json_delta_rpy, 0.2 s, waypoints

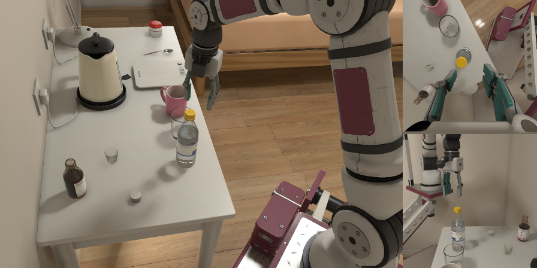R 64 -489 286, -1 0 -100, -23 97 0, 56. Camera 753 -117 917, -64 -33 -70, -53 84 9

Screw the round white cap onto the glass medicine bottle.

{"arm": {"position": {"x": 42.6, "y": -13.8, "z": -22.4}, "rotation": {"roll": -0.3, "pitch": -0.3, "yaw": 3.0}}}
